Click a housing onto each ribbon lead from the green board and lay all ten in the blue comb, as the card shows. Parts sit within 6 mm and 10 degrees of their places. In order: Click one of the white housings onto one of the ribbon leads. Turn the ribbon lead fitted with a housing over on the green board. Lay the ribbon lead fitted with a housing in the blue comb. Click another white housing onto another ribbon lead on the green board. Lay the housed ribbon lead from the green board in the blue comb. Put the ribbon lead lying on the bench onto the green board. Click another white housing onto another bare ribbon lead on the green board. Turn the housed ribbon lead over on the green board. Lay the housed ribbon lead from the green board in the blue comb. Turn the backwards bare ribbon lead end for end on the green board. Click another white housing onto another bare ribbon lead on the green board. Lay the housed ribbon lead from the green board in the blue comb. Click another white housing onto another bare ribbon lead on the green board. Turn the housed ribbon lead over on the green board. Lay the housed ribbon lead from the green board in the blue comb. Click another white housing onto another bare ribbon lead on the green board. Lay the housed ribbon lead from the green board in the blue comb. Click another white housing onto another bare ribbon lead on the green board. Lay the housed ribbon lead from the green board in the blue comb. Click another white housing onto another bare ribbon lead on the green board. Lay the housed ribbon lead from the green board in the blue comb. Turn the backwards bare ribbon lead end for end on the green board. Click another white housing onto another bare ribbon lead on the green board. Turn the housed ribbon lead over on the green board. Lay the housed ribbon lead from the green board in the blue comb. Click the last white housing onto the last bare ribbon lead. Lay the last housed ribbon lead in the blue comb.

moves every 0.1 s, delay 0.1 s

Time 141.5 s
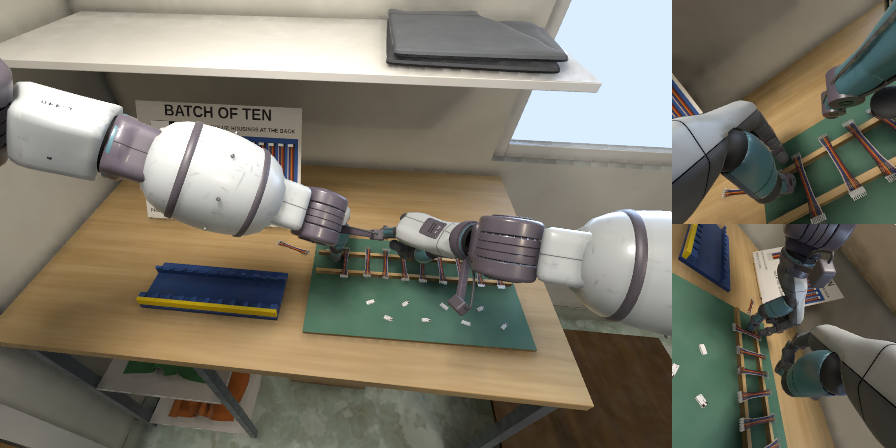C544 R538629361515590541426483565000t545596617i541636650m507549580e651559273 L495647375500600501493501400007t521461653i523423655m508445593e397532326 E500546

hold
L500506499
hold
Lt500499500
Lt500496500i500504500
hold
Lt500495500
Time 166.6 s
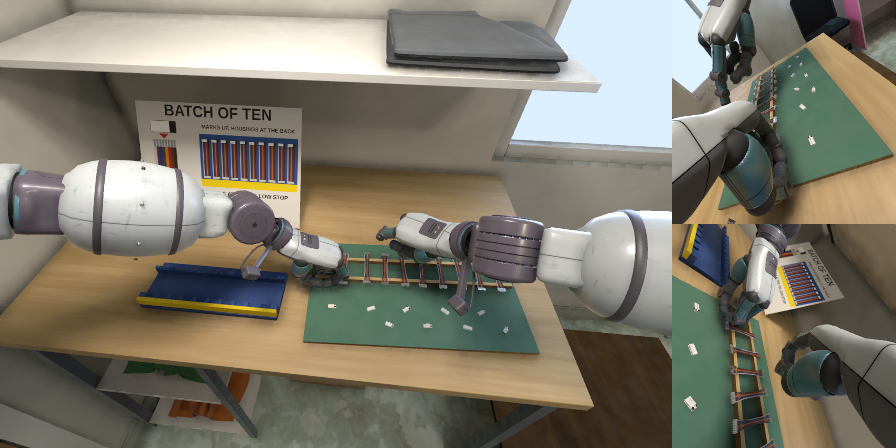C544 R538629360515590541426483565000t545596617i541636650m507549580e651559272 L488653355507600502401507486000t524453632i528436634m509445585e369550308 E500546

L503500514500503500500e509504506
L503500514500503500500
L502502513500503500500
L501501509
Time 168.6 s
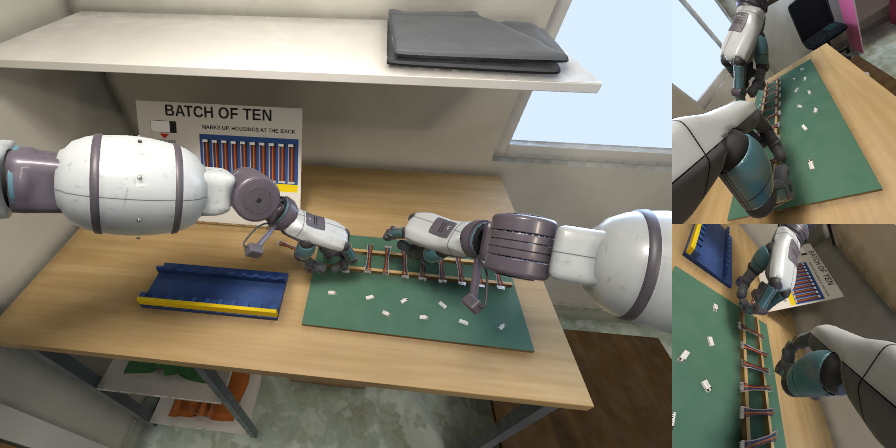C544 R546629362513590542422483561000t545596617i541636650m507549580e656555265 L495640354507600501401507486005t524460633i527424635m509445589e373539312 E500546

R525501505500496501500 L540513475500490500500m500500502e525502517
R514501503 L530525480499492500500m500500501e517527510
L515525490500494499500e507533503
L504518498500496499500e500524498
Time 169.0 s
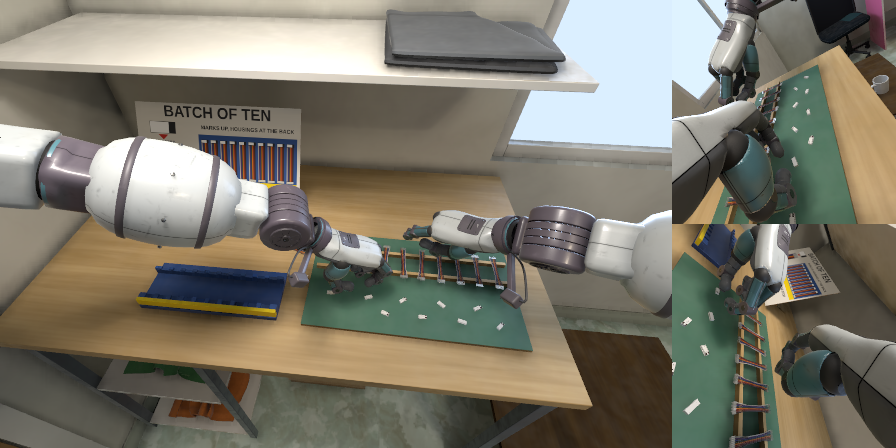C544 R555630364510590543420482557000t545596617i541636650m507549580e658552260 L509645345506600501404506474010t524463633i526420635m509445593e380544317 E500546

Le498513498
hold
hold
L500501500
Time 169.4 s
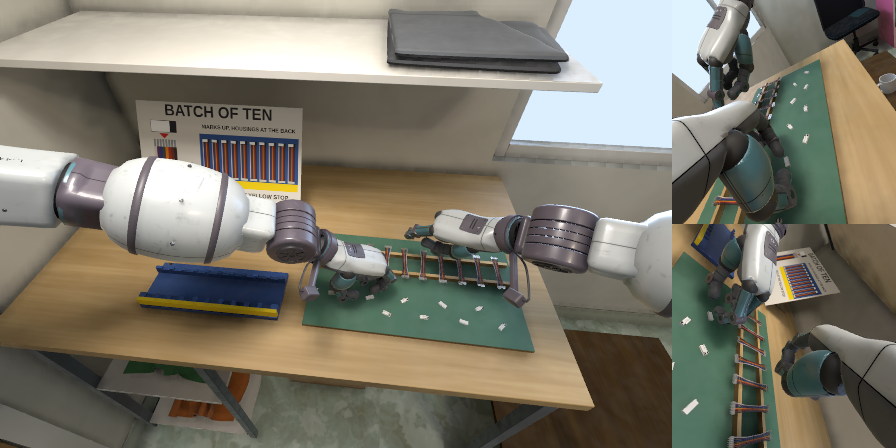C544 R555629363510590543420482557000t545596617i541636650m507549580e658552260 L510648344507600502404507472010t524463633i526420635m509445593e380547317 E500546

hold
hold
R499500501 L499501500
hold
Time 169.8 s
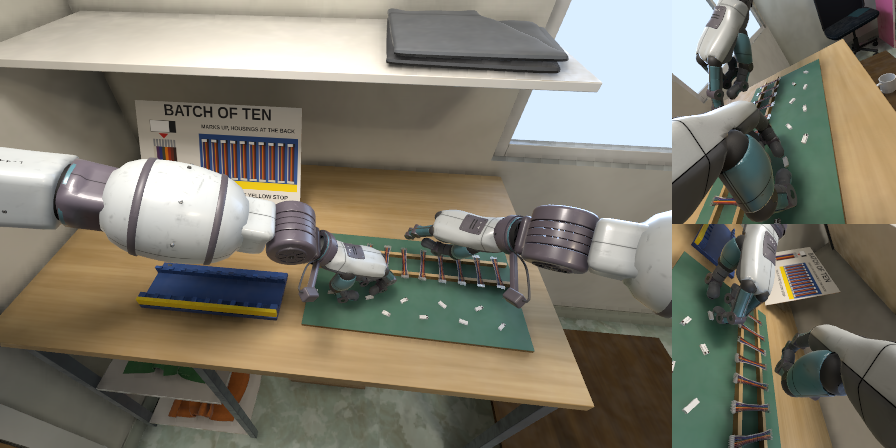C544 R555629364510590543420482557000t545596617i541636650m507549580e658552260 L510649344507600502404507472010t524463633i526420635m509445593e380547316 E500546

hold
hold
L507503501
L513506503501499500500e512507506
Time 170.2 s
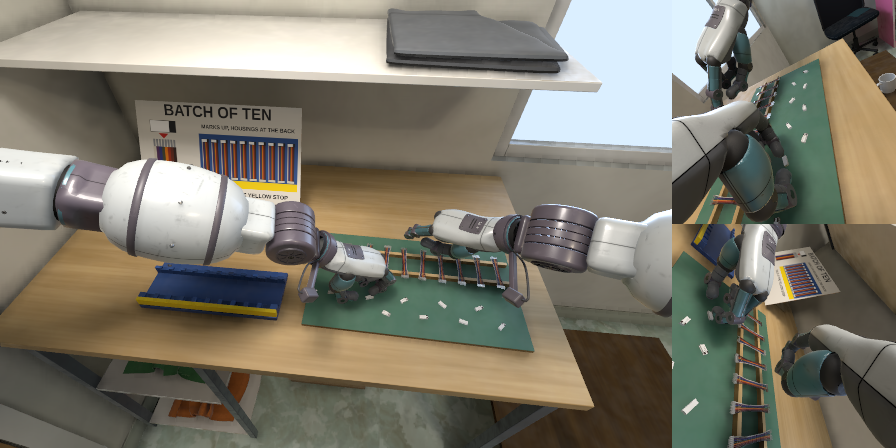C544 R555629364510590543420482557000t545596617i541636650m507549580e658552260 L510649344507600502404507471010t524463633i526420635m509445593e380548317 E500546

L512508503e511508505
L507506502e506506502
L502507501e502506500
L500506500e501505500
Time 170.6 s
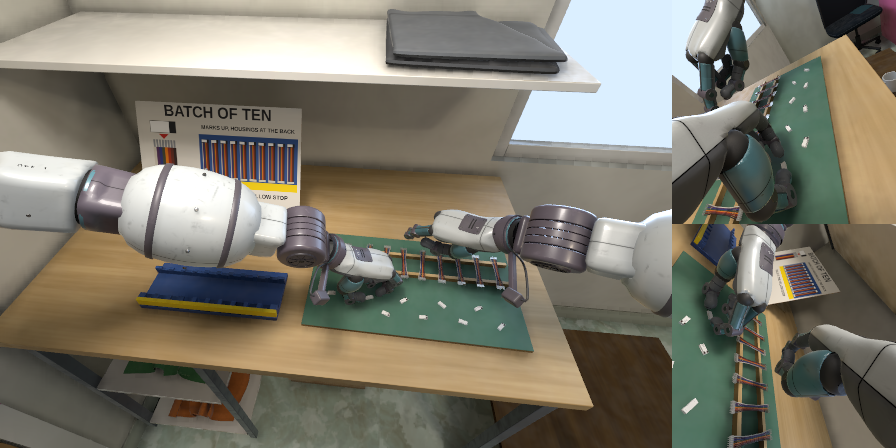C544 R555630364510590543420482557000t545596617i541636650m507549580e658552261 L513653345506600502405507471010t524463633i526420635m509445593e384551318 E500546

L499504500e500504500
L500502500
hold
hold
Lt500497501i501503500
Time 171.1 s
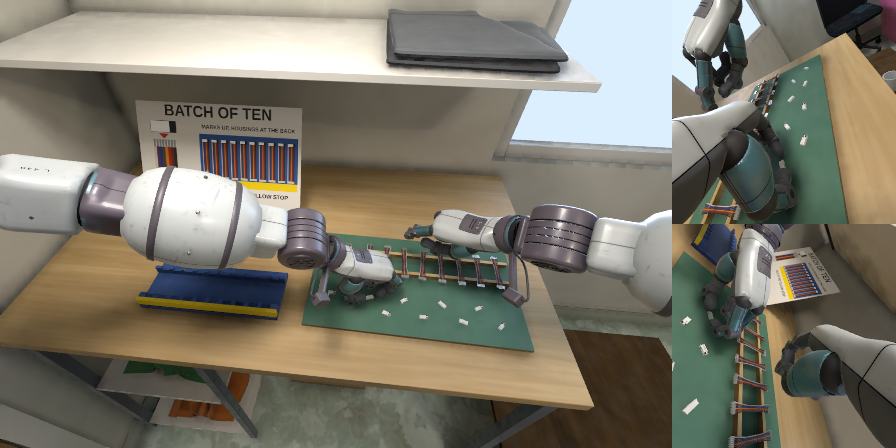C544 R555629364510590543420482557000t545596617i541636650m507549580e658552260 L513653345506600502405507471009t524463632i526421635m509445593e384551319 E500546

Lt500496501i501505500
hold
Lt500497500i500505500
Lt500497500i500505500
Li500505500
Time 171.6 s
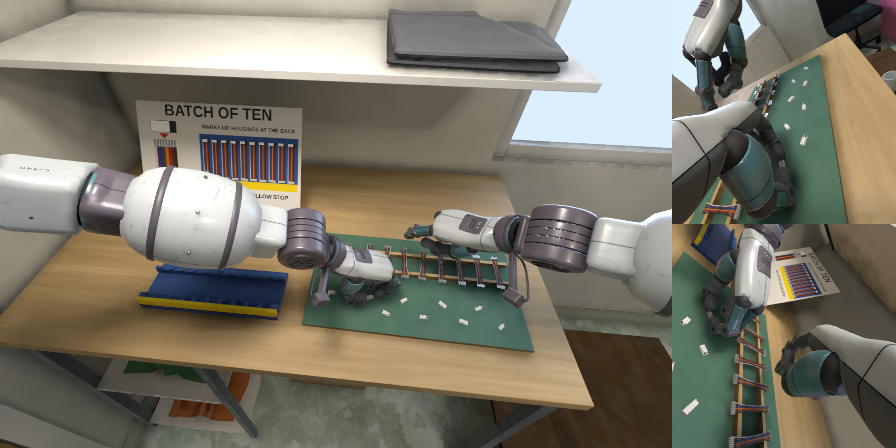C544 R555629364510590543420482557000t545596617i541636650m507549580e658552261 L513653345506600502405507471003t524460633i527426635m509445593e384551319 E500546

Lt500500499i500501499m500500499
Lt501497498i501503498m500500497
Lt501494497i501505496m500501496
Li501506497m500500496
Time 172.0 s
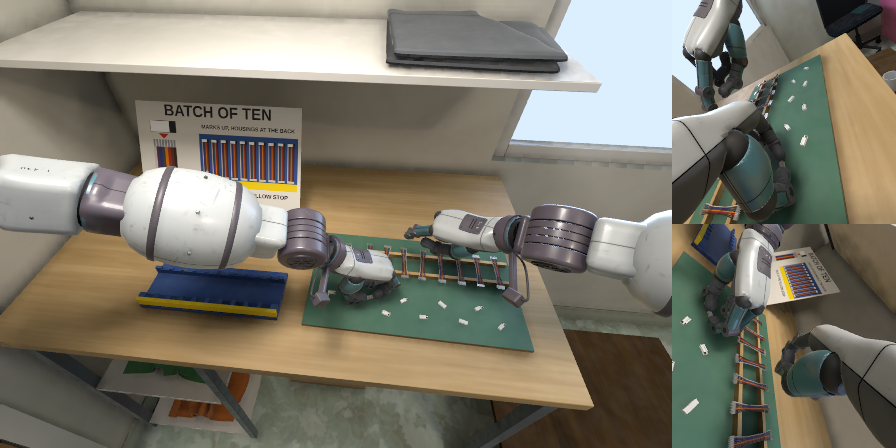C544 R555629364510590543420482557000t545596617i541636650m507549580e658552260 L513653345507600502405507471003t524460632i527427635m509446591e384551318 E500546

Lt501493498i501507497m500500496
Lm500500496
Lm500500496
Lm500500496
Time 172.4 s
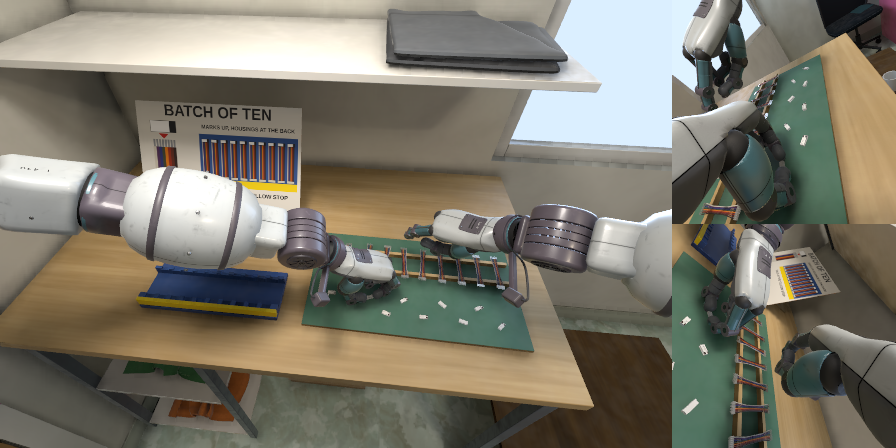C544 R555629364510590543420482557000t545596617i541636650m507549580e658552261 L513653345507600503405507471003t524460633i527427635m509446585e384551319 E500546

hold
Lm500500496
hold
hold
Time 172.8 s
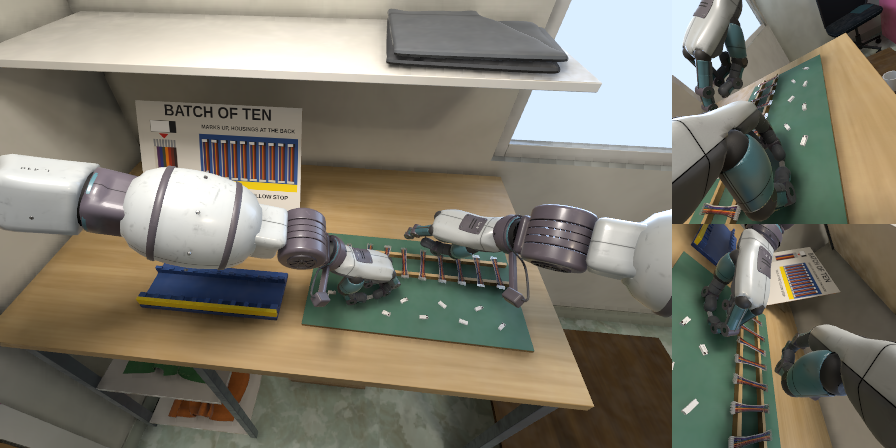C544 R555629364510590543420482557000t545596617i541636650m507549580e658552260 L513653345507600503405507471003t524460633i527427635m509445581e384551318 E500546

L500500500m500499498
L500497500
L500493500
L500488500
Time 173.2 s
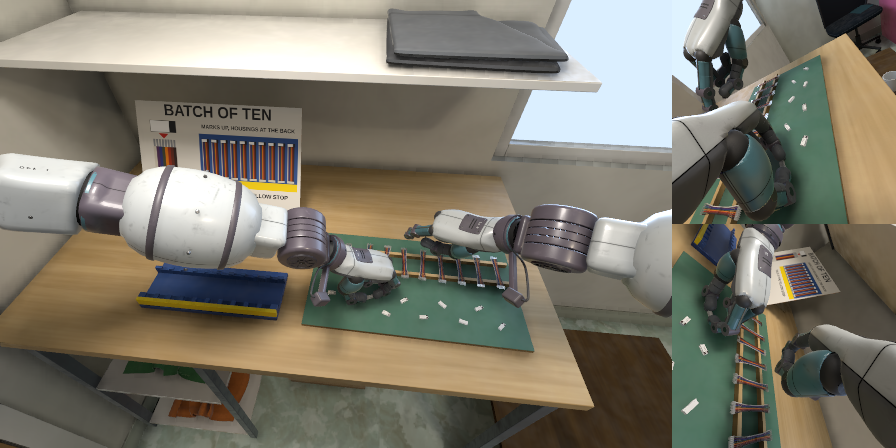C544 R555629364510590543420482557000t545596617i541636650m507549580e658552260 L513652345507600503405507471004t524460633i527428635m509445579e383550318 E500546

L499485502499501500500
L498484506498503500500
L495484518497505500500e507470506
L493484528497506500500e502486502
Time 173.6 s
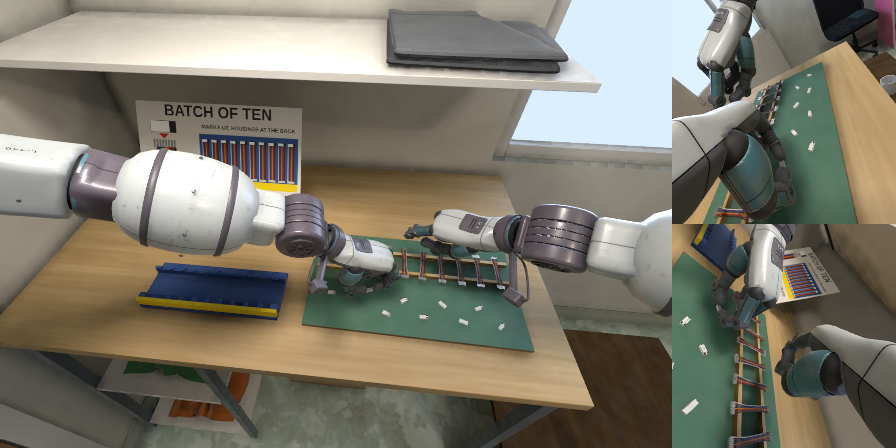C544 R555629364510590543420482557000t545596617i541636650m507549580e658552261 L512646348507600500404507474004t524460633i527428635m509444579e384542320 E500546

L491485538496507500500e496512497
L489489544495508500500e497529496
R495500501 L487493551495508499500e505531499
R488501503 L488498553496509499500e514529503
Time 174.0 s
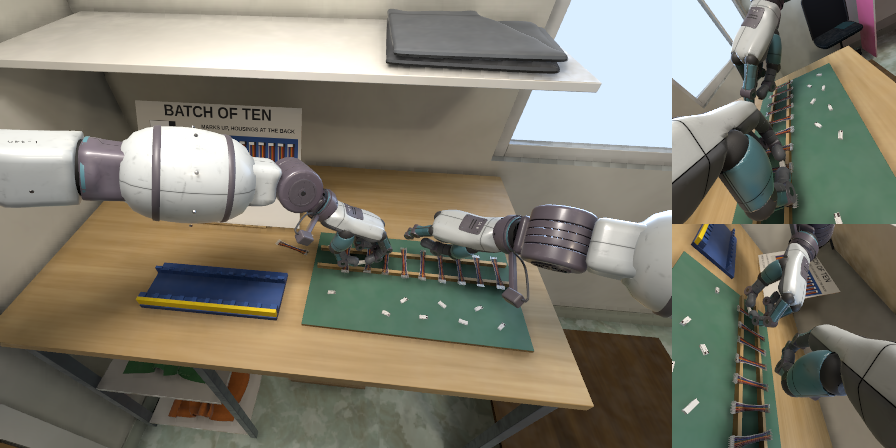C544 R554629364510590543420482557000t545596617i541636650m507549580e658552261 L508641366507600494401506484004t524460633i527428635m509444579e385550319 E500546

R476504506 L489507551496509499500e522529507
R461505510 L491514548496508499500e528528509
R450506512500499500500 L493519536497507500500e528523509
R446507512 L497519520498505500500e522516506
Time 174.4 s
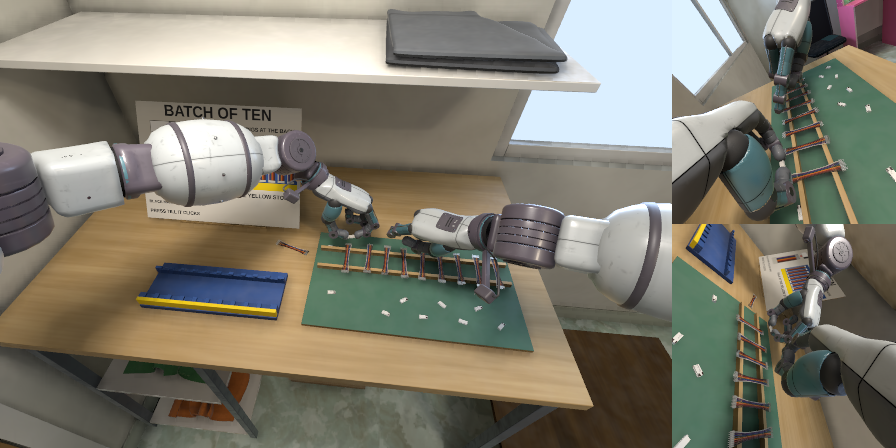C544 R540631367510590543420482557000t545596617i541636650m507549580e651557273 L504645384507599487400507495004t524460633i527428635m509444579e394561322 E500546

R454508508 L500514506e512509503
R467506504 L501506500e504504501
R482504501 L501501499501500501500
hold
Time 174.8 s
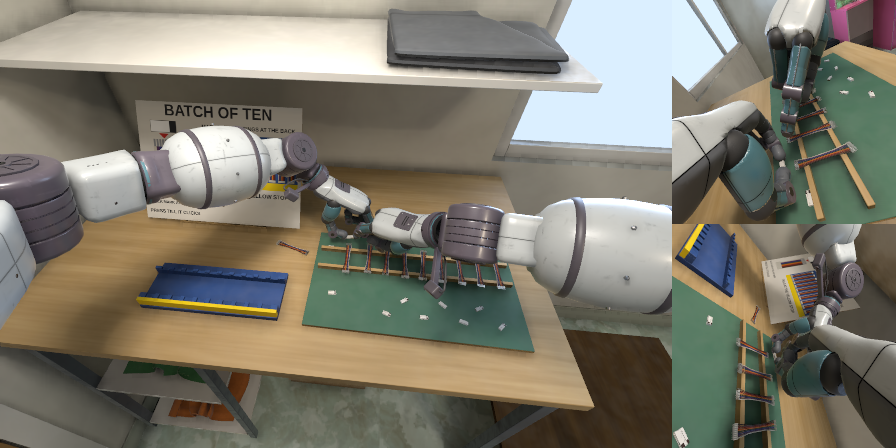C544 R526634370510590542419482557000t545596617i541636650m507549580e642564284 L504649386507599486400507497004t524460633i527428635m509444579e398564322 E500546

R499501500500500500500
hold
hold
L499500500
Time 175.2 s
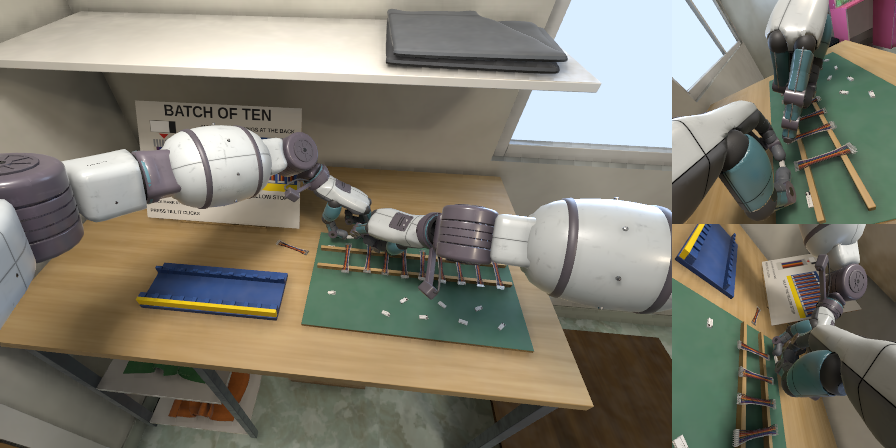C544 R525634370510590542419483557000t545596617i541636650m507549580e642564284 L504649386507599486400506497004t524460633i527428635m509444579e398564323 E500546

hold
R501499500 L500498500
hold
hold
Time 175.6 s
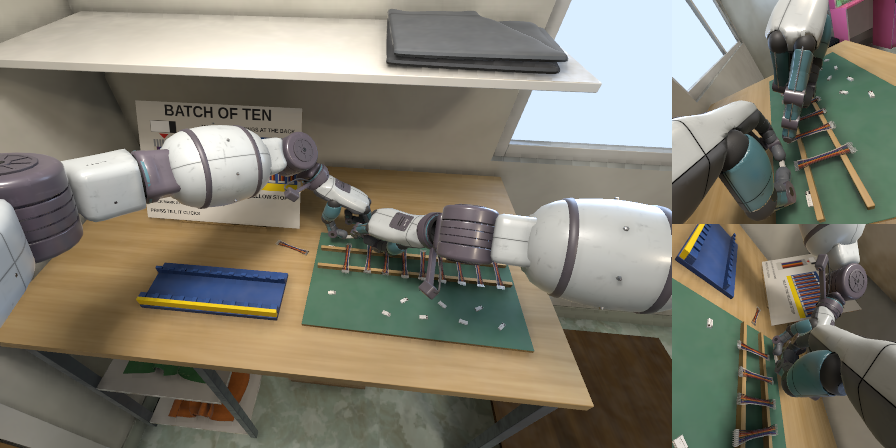C544 R525634370510590542419482557000t545596617i541636650m507549580e642564284 L504648386507599487400506497004t524460633i527428635m509444579e397564323 E500546

hold
R496512498 L499502500496501500500
R493523496e494512503 L499503500492501500500
R492528495 L499505501489502501500
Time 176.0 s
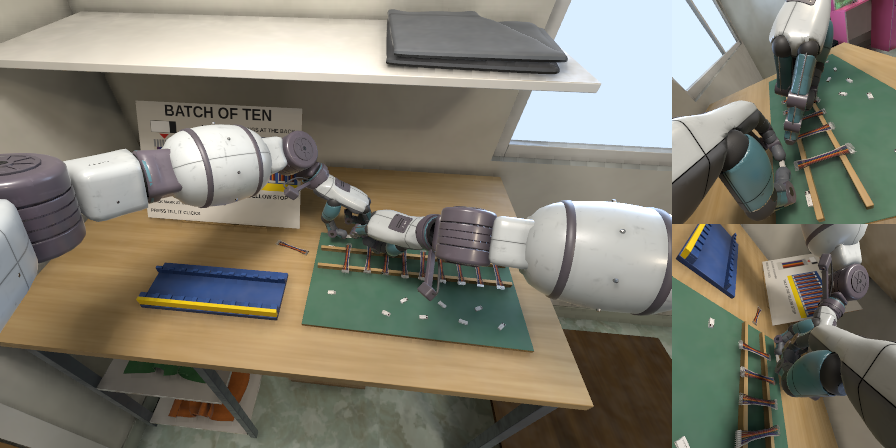C544 R524639369510590542419483557000t545596617i541636650m507549580e641566285 L504649386506598481400506498004t524460633i527428635m509444579e400565323 E500546

R495521498 L500504501489502501500
R497516498 L499505500489502501500
R499510499 L499504500490501501500
R500506499 L499502500493501501500
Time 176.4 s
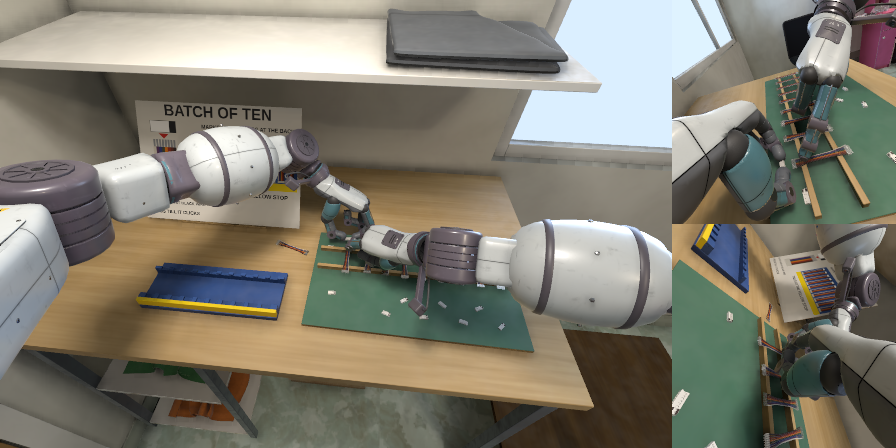C544 R522646368510590542420483557000t545596617i541636650m507549580e639571285 L503651385505594466400505499004t524460633i527428635m509444579e407568325 E500546

R500505500
R501504501
R501503503
R501504503
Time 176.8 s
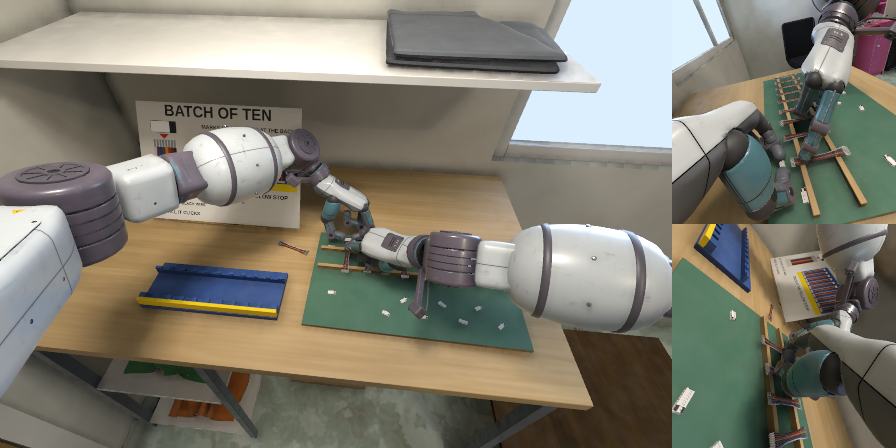C544 R522647369509590543419482556000t545596617i540637649m507549580e639571285 L503651385504593464400505500004t524460633i527428635m509444579e409569326 E500546

R501506502
R502508501
R502510501i500499500
R501511501
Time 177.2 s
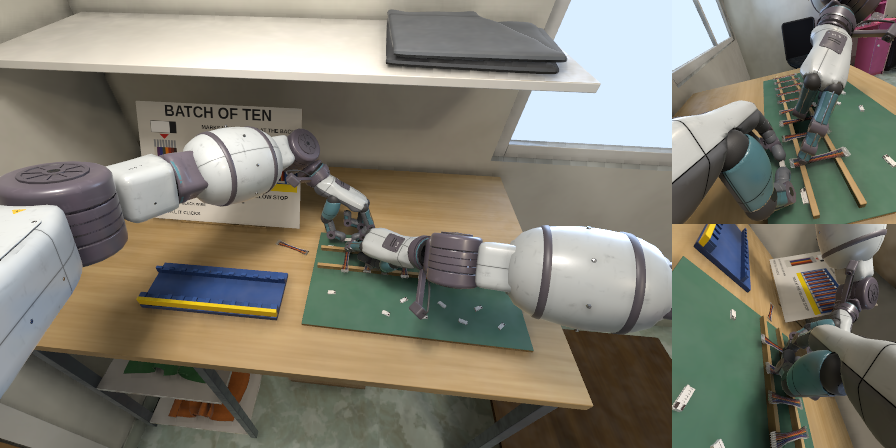C544 R522648369508590544419480556000t545596617i540638649m507549580e639572284 L503651385504593464400504500004t524460633i527428635m509444579e409569326 E500546

R501512501
R502513501i501496502
R502514501i502496502
Ri503495502 L500501502
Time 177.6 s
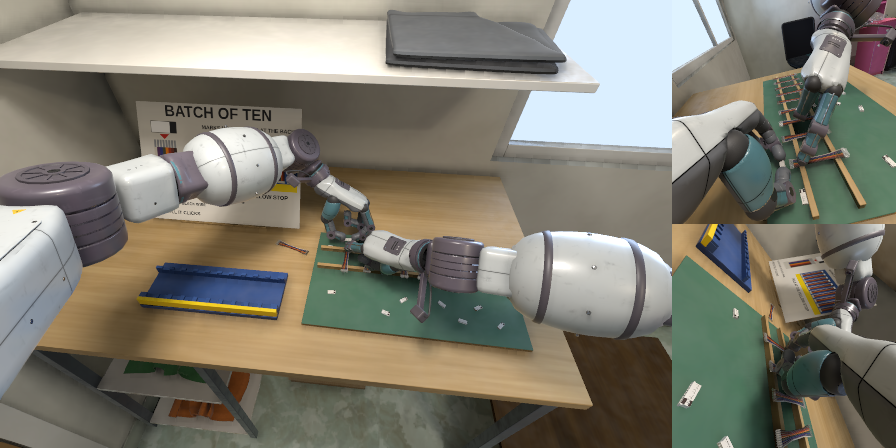C544 R523649369506589545420478555000t545596617i538641647m507549580e640574283 L503651385504593464400504500004t524460633i527428635m509444579e409569326 E500546

Ri504493503
R500511503497501495500
Ri505492503
Ri505491504
Ri506490504
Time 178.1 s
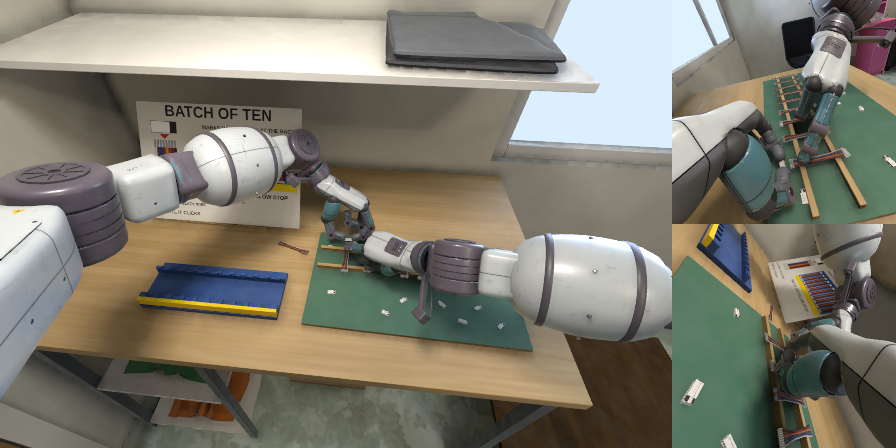C544 R523649369505589545420477555000t545596617i538641647m507549580e640574282 L503651385504593464400504500004t524460633i527428635m509444579e409569326 E500546

L500502503
Ri506488504 L500503504
hold
Ri505487505
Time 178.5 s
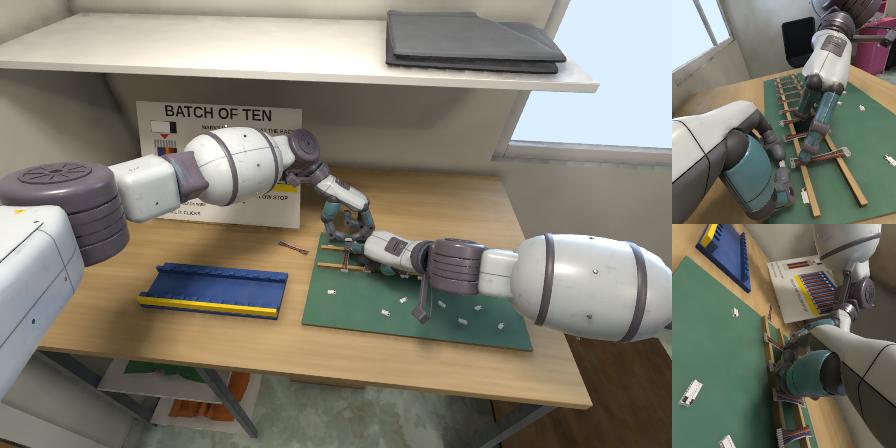C544 R523649369505589545420477555000t545596617i539639648m507549580e640574282 L503651386504593464400504500004t524460633i527428635m509444579e410569326 E500546

Ri505487505
Ri505487505
R501513501i505487504
hold
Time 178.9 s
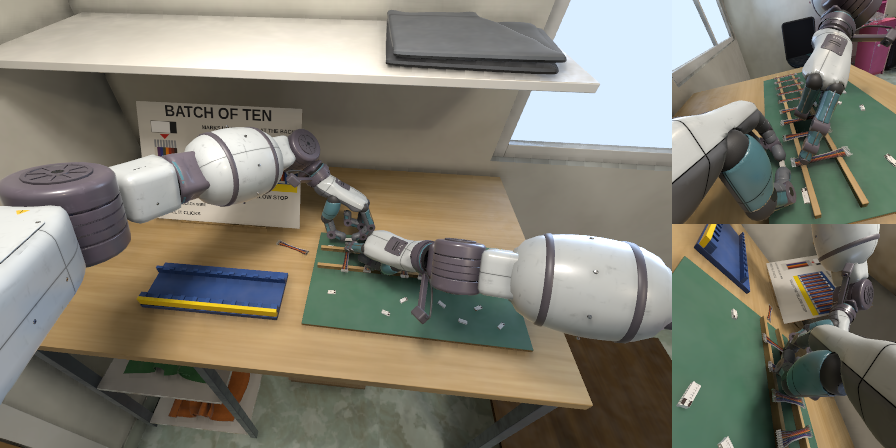C544 R522648369505589545420476555000t545596617i540638649m507549580e640575282 L503651386504593464400504500004t524460633i527428635m509444579e410569326 E500546

Ri505487504
Ri505486504
Ri505485504
L500501503
